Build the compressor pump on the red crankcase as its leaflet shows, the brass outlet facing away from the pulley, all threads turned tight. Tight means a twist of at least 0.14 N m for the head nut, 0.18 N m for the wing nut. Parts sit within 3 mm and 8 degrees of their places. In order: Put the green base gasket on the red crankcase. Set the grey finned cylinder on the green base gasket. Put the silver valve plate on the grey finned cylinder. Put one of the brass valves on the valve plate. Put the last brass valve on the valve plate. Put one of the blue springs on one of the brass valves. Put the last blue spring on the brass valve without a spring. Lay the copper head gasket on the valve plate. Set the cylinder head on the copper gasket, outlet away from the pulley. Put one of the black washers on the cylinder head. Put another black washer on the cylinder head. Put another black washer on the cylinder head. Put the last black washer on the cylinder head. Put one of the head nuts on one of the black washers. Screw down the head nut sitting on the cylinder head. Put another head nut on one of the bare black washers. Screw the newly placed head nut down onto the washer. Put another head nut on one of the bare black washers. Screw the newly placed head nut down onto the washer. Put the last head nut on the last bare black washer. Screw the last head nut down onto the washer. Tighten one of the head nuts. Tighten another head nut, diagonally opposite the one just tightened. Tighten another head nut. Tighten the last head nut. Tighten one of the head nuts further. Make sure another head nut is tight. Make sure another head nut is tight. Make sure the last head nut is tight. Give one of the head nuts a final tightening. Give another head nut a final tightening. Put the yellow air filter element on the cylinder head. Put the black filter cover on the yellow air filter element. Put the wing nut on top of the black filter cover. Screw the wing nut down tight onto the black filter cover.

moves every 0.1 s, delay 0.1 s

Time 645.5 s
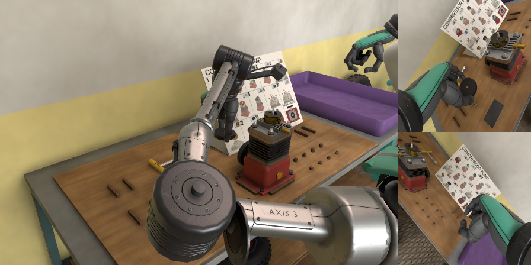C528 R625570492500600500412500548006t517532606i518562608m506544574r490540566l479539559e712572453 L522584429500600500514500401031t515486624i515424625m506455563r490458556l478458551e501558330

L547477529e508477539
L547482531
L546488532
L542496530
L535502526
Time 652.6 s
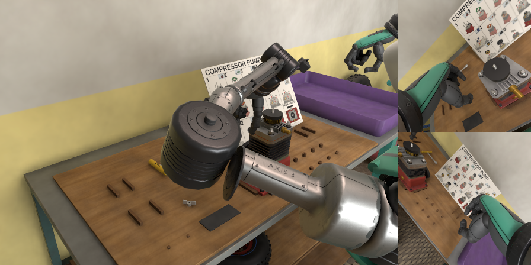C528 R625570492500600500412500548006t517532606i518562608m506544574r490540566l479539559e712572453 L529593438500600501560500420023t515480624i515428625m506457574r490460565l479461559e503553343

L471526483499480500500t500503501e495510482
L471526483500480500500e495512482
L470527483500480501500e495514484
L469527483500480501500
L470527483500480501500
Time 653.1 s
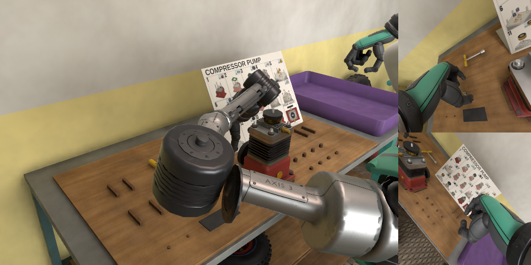C528 R625570492500600500412500548006t517532606i518562608m506544574r490540566l479539559e712572453 L513606430500600500584500446028t515483624i515423625m506456574r490460567l479461560e501558337

L471527483500481500500
L471527484500481500500
L474528486500483501500
L479528488500486501500e498511493
L488525492499491501500e499507497
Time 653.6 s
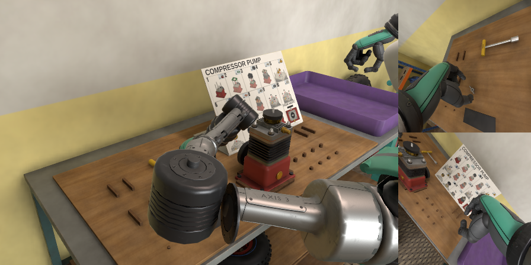C528 R625570492500600500412500548006t517532606i518562608m506544574r490540566l479539559e712572453 L498620421500600500597500475028t515483625i515423625m506456574r490460567l479461560e499564333

L496518497
L501509500500499500500
hold
hold
hold
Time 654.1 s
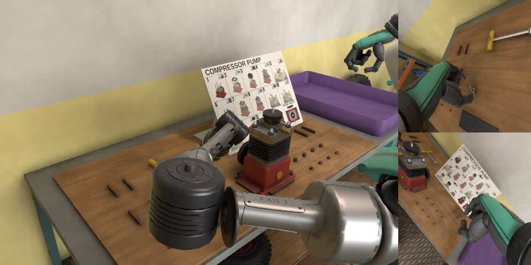C528 R625570492500600500412500548006t517532606i518562608m506544574r490540566l479539559e712572453 L495627420500600500598500481028t515483625i515423625m506456574r490460567l479461560e499565334

hold
L502505499500499501500
L503511497500498501500
L503518497500497500500
L502521498
L501518499
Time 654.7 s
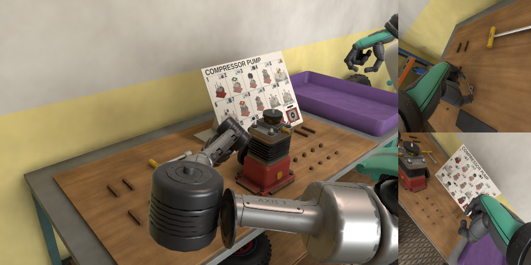C528 R625570492500600500412500548006t517532606i518562608m506544574r490540566l479539559e712572453 L496633419500600500599500484028t515483625i515423625m506456574r490460567l479461560e499568335

L501512499
L501505500
L502502500
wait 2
Lt500496500i500502501
Lt500494500i500504501
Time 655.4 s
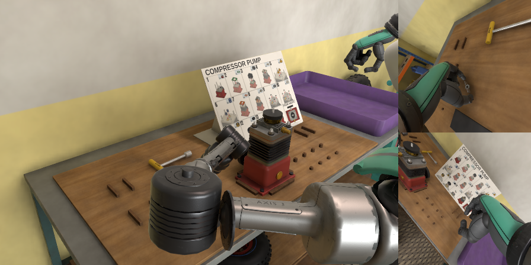C528 R625570492500600500412500548006t517532606i518562608m506544574r490540566l479539559e712572453 L496636419500600500599500484028t515483625i515423625m506456574r490460567l479461560e499569335

Lt500494500i500505500
Lt500495500i500507500
Lt500496500i500506500
Lt500496500i500506500
Lt500497499i500504499r500500499l500500499
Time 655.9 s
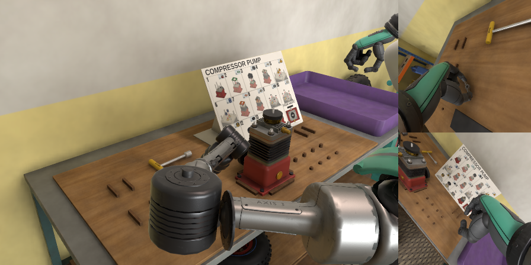C528 R625570492500600500412500548006t517532606i518562608m506544574r490540566l479539559e712572453 L496636419500600500599500484018t515476625i515430626m506456574r490460567l479461560e499569335

Lt500493498i501508498m500500497r500500497l500500497
Ll501500497
Lt501491498i501508498m500500497r500500497
Lm500500497r500500497l501499498
Lt501492499m500500497r500500497l500500498
hold
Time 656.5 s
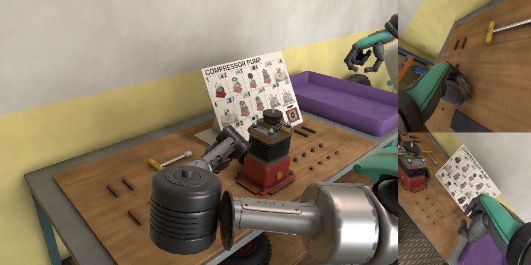C528 R625570492500600500412500548006t517532606i518562608m506544574r490540566l479539559e712572453 L496636419500600500599500484017t515476624i515431625m507456570r490460562l479460556e499569335

Lm500500497r500500497l500500498
hold
Lm500500497r500499498l500499498
hold
L502499500
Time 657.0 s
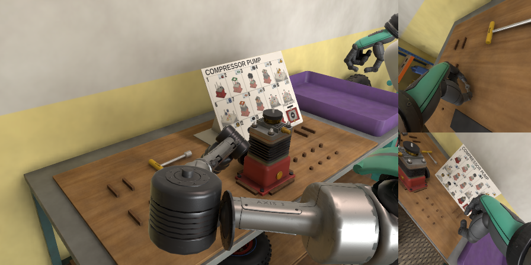C528 R625570492500600500412500548006t517532606i518562608m506544574r490540566l479539559e712572453 L496636419500600500599500484017t515476625i515431625m507456565r490459558l478460553e499569335

L502497500m500499499r500499499l500499499
L501495500
L501492500
L502488500
L506479501500501500500e501493496
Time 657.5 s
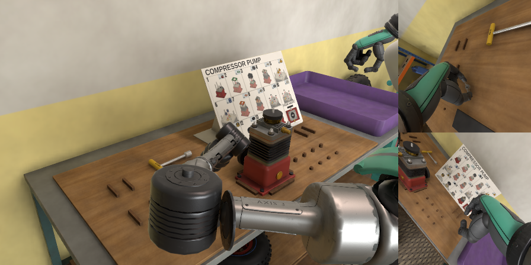C528 R625570492500600500412500548006t517532606i518562608m506544574r490540566l479539559e712572453 L496633419500600500599500484018t515476625i515431625m507455564r490458558l478459552e499568334

L512468503500504500500e502486496
L519458506500507500500
L525453508500509500500
L529452509500510500500
L532453512500510500500
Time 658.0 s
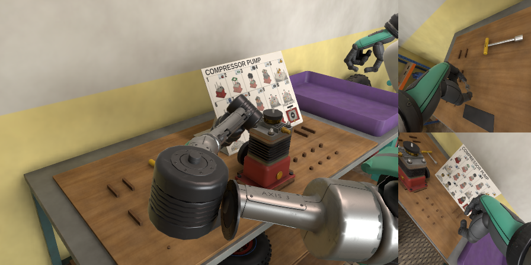C528 R625570492500600500412500548006t517532606i518562608m506544574r490540566l479539559e712572453 L505612422500600500596500472018t515476625i515431625m507455564r490458558l478459552e500560335

L535456515500510500500e506481513
L538460519500509500500e507479517
L541464523500508500500e509480524
L543468525500507500500e511482528
L544471527500507500500e514482530
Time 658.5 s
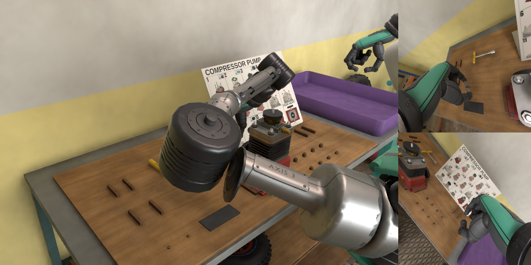C528 R625570492500600500412500548006t517532606i518562608m506544574r490540566l479539559e712572453 L523592432499600500591501458018t515476625i515431625m507455564r490458558l478459552e505549348

L544472527500506500500
L544471528500506500500
L544472527500506499500
L542474526500506499500
L538478523500506500500e519488520
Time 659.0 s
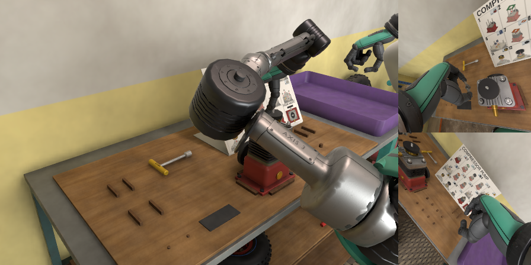C528 R625570492500600500412500548006t517532606i518562608m506544574r490540566l479539559e712572453 L544578446500600500586500449018t515476625i515431625m507455564r490458558l478459552e516540366

L529488517
L517501509501502500500
L507509503
hold
hold
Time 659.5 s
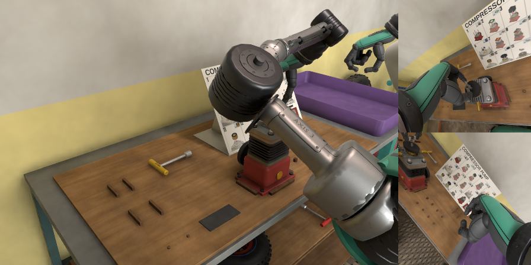C528 R625570492500600500412500548006t517532606i518562608m506544574r490540566l479539559e712572453 L552577450500600500584500445018t515476625i515431625m507455564r490458558l478459552e521538372

hold
hold
hold
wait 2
L501504500500501500500
L500506500
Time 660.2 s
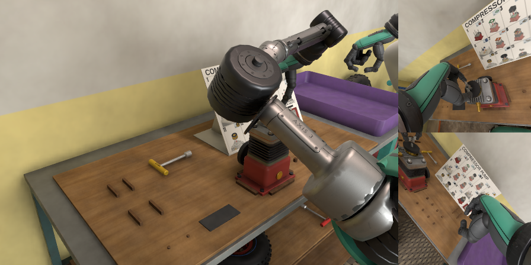C528 R625570492500600500412500548006t517532606i518562608m506544574r490540566l479539559e712572453 L552577450500600500584500445018t515476625i515431625m507455564r490458558l478459552e521538371

L500505499
L501502500500500501500
hold
hold
hold
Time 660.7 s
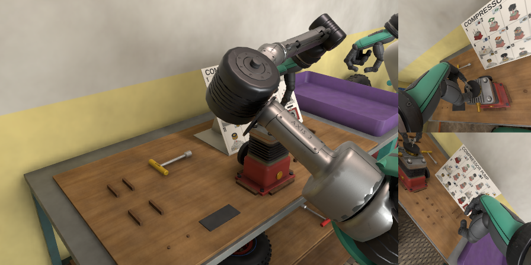C528 R625570492500600500412500548006t517532606i518562608m506544574r490540566l479539559e712572453 L552578450499600500583501445018t515476625i515431625m507455564r490458558l478459552e521539371

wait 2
L502501499
L502503499
L502504499
L501505500
L501505500
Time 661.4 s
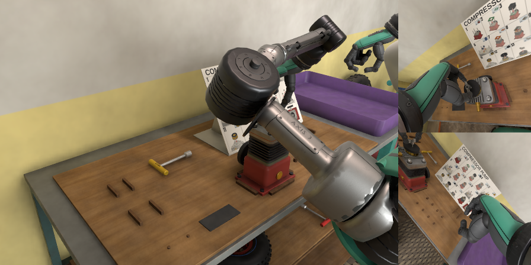C528 R625570492500600500412500548006t517532606i518562608m506544574r490540566l479539559e712572453 L552580450499600500583501445018t515476625i515431625m507455564r490458558l478459552e520539371

L502505500
L502505500
L502505500
L501504500
hold
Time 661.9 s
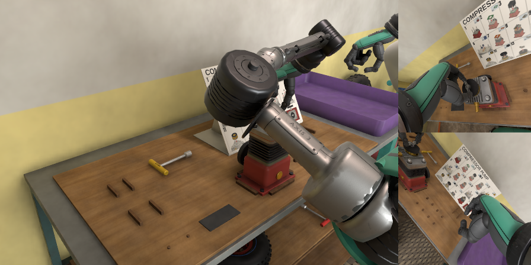C528 R625570492500600500412500548006t517532606i518562608m506544574r490540566l479539559e712572453 L552582450500600500583501445018t516476625i515432625m507455564r490458558l478459552e520540372

hold
Lt500496499i500504499
Lt499500500i500500501
Lt500501500i500499500
Lt500502500i500498500
Lt500502500i500498499
Lt500503500i500497500
Lt500505500i500495500m500501504r500500502l500501502
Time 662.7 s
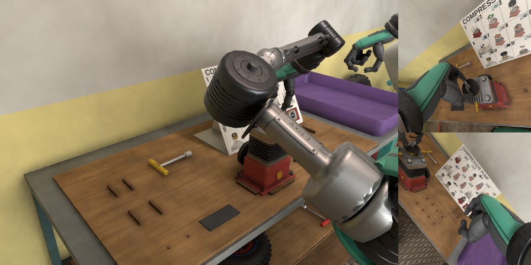C528 R625570492500600500412500548006t517532606i518562608m506544574r490540566l479539559e712572453 L551582450500600500583501445022t515479625i515428625m507455564r490458558l478459552e520540371

Lt500504500m500500506r500500504
Li500497500m500500506r500501503l501502503
Lm500501505l501502503
Lm500501504r500500502l500500502
Lr500500502l500500502
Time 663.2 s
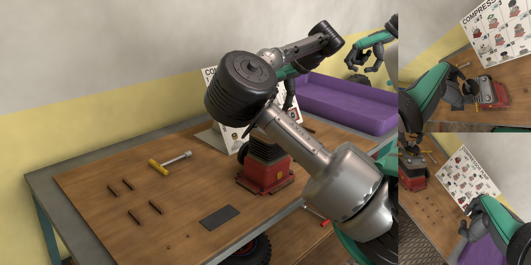C528 R625570492500600500412500548006t517532606i518562608m506544574r490540566l479539559e712572453 L551582450500600500583501445028t515483625i515424625m507457573r490459562l478461556e520540371

hold
L502499500r499500502l500500502
L502499500499500499500
Lr500500502l500500502
Ll501500501
hold
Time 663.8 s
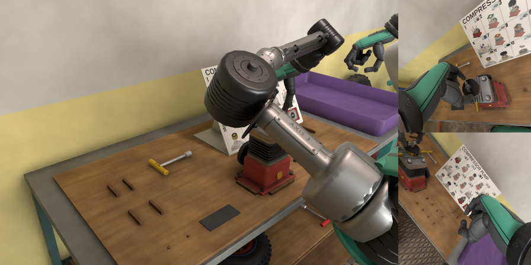C528 R625570492500600500412500548006t517532606i518562608m506544574r490540566l479539559e712572453 L552581450501600499583499445028t515483625i515424625m507457574r490460566l479461559e520540372

Lr500501501
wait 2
L505500484
L508499472
L510499478
L509499495
L506501508
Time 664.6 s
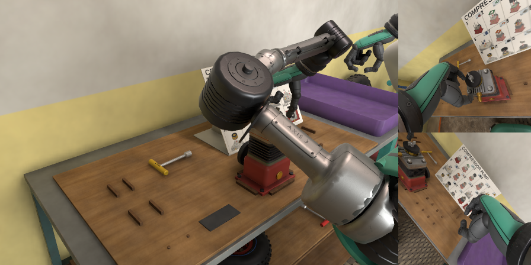C528 R625570492500600500412500548006t517532606i518562608m506544574r490540566l479539559e712572453 L554581442500600500583500445028t515483625i515424625m507457574r490460566l479461559e518540369

L502501512e499500499
L500501511
L502500509
L506501508
L508500509
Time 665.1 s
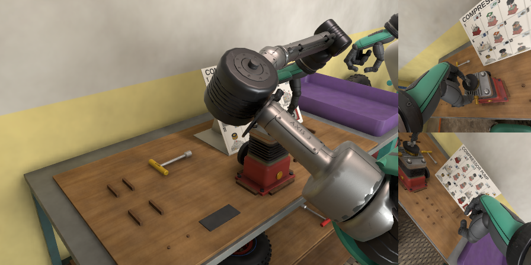C528 R625570492500600500412500548006t517532606i518562608m506544574r490540566l479539559e712572453 L555581447501600499583499445028t515483625i515424625m507457574r490460566l479461559e521539372

L511500507
L512501505
L513501501
L513500497
L512500493i502504500e497497493
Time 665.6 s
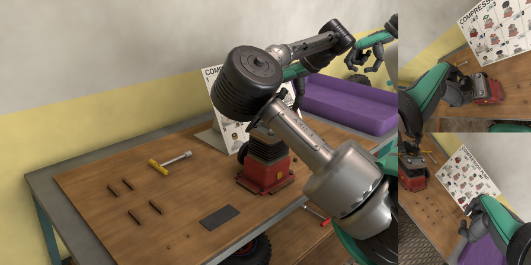C528 R625570492500600500412500548006t517532606i518562608m506544574r490540566l479539559e712572453 L559581449500600499584499445030t515483625i514420625m507457574r490460566l479461559e523539375

L510500491e497493489
L507501490i501507500e495492486
L504500488t500499500i500508500e493494485
L499501488i499509499e490498485
L495501488
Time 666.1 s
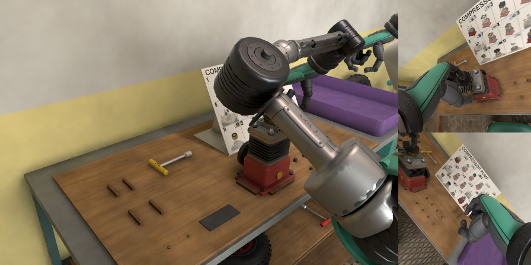C528 R625570493500600499412500548006t517532606i518562608m506544574r490540566l479539559e712572453 L562581446500600500583499444028t515483625i517423626m507457574r490460566l479461559e523535371

L493501491
L491501494i498501500
L491501498i498498500
L490501501i498496500
L491501504i498494501
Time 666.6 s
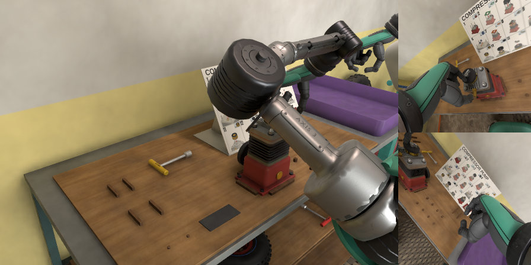C528 R625570492500600500412500548006t517532606i518562608m506544574r490540566l479539559e712572453 L557581443501600500583499444023t515482625i516431625m507457574r490460566l479461559e521536368

L492501507i498492501
L495501509i499491501
L498502511i499492500
L502501511i500493500
L506501510
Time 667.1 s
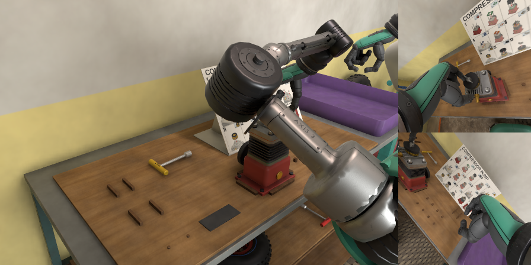C528 R625570492500600500412500548006t517532606i518562608m506544574r490540566l479539559e712572453 L554581446500600499583499445027t515482625i514424625m507457574r490460566l479461559e521537370

L509501508i501497500
L511501506i501499500
L512500504i502501500
L512500501
L512501497i502504501
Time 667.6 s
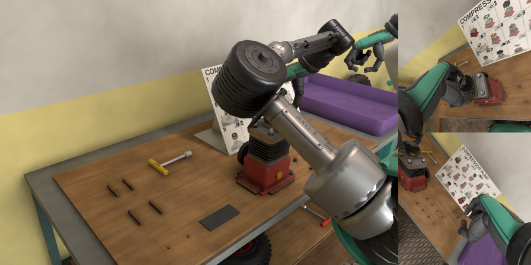C528 R625570492500600500412500548006t517532606i518562608m506544574r490540566l479539559e712572453 L558581449501600499584499445030t515482625i514419625m507457574r490460566l479461559e524536373

L511501494i501505500
L509501491i501507500e495498491
L507501489i501509500
L503501488i500510500
L499500488i499511499
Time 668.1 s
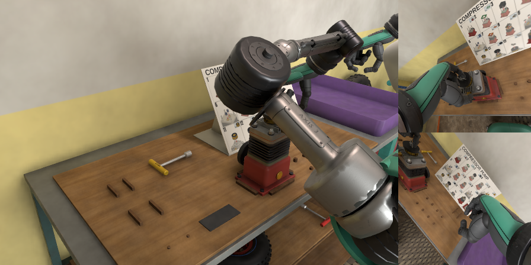C528 R625570493500600499412500548006t517532606i518562608m506544574r490540566l479539559e712572453 L561582447500600500583500444029t515482625i517419626m507457574r490460566l479461559e524535372

L495501488i499508499
L493500490i498504499
L491501494
L490501498i498498500
L490501502i498496500
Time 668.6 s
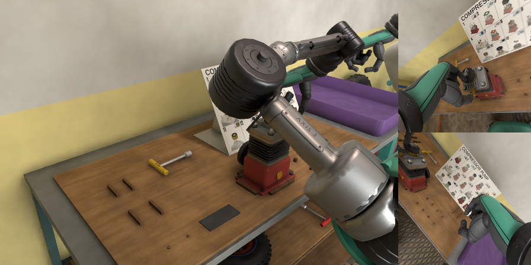C528 R625570492500600500412500548006t517532606i518562608m506544574r490540566l479539559e712572453 L558581442500600500583499444024t515482625i516431625m507457574r490460566l479461559e521536368

L491501505i498494500
L493501508i498493501
L495501509i499492501
Li499492501
Li500493500
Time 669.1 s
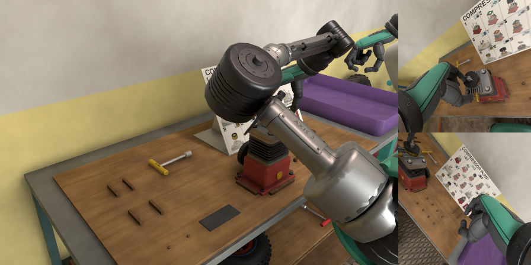C528 R625570492500600500412500548006t517532606i518562608m506544574r490540566l479539559e712572453 L554581445500600499583499445026t515482625i514426625m507457574r490460566l479461559e520537369

L502501498i500495500
L503501495i501496500
Li501498500
L502500498i501502500
Li501504500
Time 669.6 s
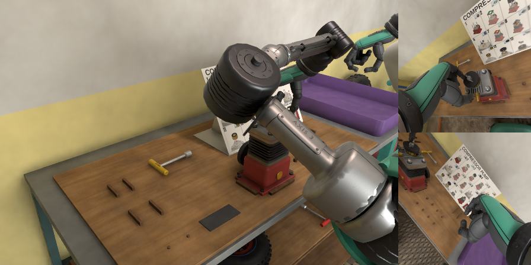C528 R625570492500600500412500548006t517532606i518562608m506544574r490540566l479539559e712572453 L554582444501600499583499445029t515482625i515420625m507457574r490460566l479461559e520537368

hold
Li500502500
hold
hold
L503501495
L505500490
